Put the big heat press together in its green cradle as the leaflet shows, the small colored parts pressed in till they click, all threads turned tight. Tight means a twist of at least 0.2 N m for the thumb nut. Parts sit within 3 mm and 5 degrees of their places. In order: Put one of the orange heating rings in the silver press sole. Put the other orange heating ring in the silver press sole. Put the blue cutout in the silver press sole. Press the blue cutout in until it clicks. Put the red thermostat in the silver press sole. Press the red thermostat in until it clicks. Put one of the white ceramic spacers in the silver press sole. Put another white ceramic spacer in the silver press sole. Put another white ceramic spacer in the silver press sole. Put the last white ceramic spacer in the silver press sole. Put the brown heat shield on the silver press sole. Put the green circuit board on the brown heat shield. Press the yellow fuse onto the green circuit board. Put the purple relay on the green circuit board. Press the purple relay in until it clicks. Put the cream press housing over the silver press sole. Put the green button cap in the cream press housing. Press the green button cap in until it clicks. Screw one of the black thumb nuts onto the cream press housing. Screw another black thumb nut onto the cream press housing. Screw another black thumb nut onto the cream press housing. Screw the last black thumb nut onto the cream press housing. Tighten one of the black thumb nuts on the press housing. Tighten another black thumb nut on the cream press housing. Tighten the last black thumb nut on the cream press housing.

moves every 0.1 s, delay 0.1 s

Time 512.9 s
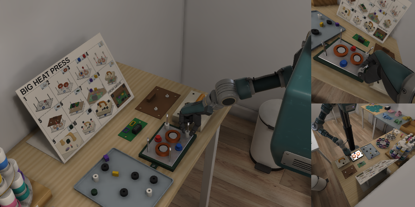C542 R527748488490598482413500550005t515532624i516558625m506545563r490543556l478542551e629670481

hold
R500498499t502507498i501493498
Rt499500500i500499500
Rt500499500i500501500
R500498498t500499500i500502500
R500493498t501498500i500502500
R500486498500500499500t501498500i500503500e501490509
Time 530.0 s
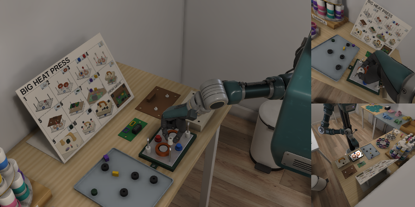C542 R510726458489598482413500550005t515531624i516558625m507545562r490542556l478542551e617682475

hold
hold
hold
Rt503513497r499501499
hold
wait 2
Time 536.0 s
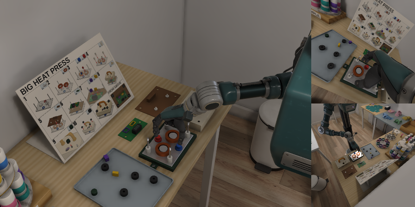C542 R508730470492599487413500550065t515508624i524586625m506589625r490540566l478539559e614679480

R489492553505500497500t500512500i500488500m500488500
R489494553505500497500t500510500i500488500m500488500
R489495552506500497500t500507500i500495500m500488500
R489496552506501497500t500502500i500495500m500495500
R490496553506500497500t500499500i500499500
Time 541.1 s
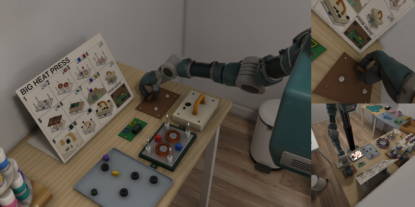C542 R493754543507599512414500552023t515528624i524566625m507565625r490540567l478539559e573678480

R500499499t500503500i500496500m500495500
Rt500503500i500496500m500495500
Rt500503500i500496500m500495500
Rt500503500i500496500m500495500
Rt500499500i500496500m499500500
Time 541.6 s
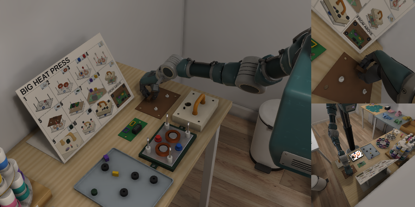C542 R493754543507599512414500552012t515532624i524559625m507559626r490540567l478539559e573678480

Ri500496500
Rt500505499i500499500m499496499r500500499
Rt501516496i499495498m500491497r500500497l501501498
Rt502524492i498491496m500488495
Rt503526490i498489495m499487493r500500497l501500497
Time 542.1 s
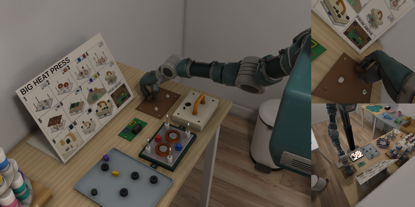C542 R493754543507599512414500552009t515533624i524557625m506557626r490540565l479539558e573678480

Rt503526490i497488495m499486493r500500497l500500498
Rr500500497l500500498
Rr500500497l500501498
R501498498r500500497l501501498
R501493498
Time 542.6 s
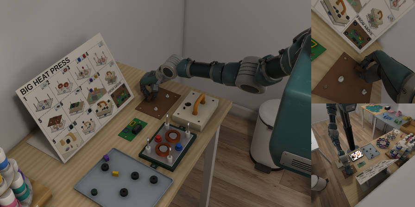C542 R493754543507599512414500552008t516533624i523557625m508556625r490540560l479540554e573678480

R501485498r500501497l500501498
R501471496
R502460493500499500500
R503452486i499489496r500501499l500501498
R504451477
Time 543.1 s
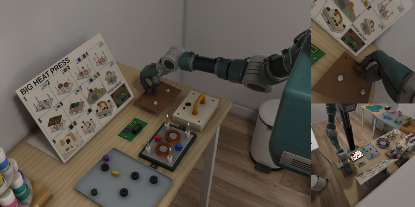C542 R493739541507599512414500551008t516533624i523557625m508556625r490541557l478541552e581678482

R505456466499500500500
R506464458r499501499
R507477449
R508486445499499499500
R509494443
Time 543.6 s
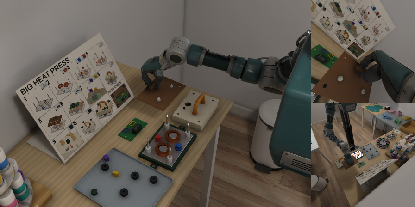C542 R496724520507599512414500551008t517533624i524556625m509556625r490542556l478542551e593682480

R508498444
R507504448
R506508455
R504511470
R502511484
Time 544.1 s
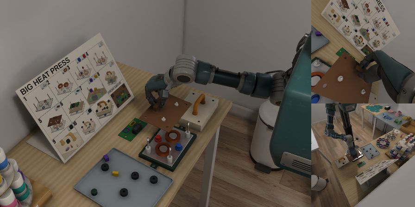C542 R500725497507599511414501551008t517533624i524556625m509556625r490542556l478542551e599688472

R501508494
hold
Ri498491496r500501500
hold
hold
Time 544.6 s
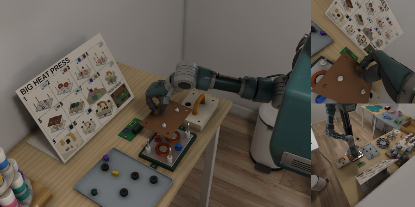C542 R500728495508599511414501550008t517533624i525557625m509556625r490543556l478542551e599689470

hold
hold
R501499495
R501499488500499499500
R502501477499499498500
R502502471499499497500
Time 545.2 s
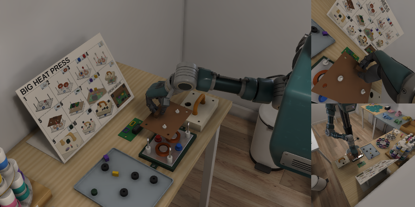C542 R500728491509599511413502550008t517533624i525557625m509556625r490543556l478542551e599689469

R502503472500499497500
R502505478500499497500i498491497m497486493
R501507487
R501508495
R500508499
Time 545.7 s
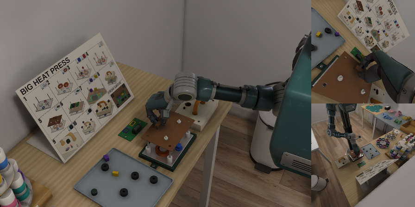C542 R501731482512599510413506549008t517533624i525557625m509556625r490543556l478542550e599692465

R500507499
hold
hold
hold
R501505499
R501512499
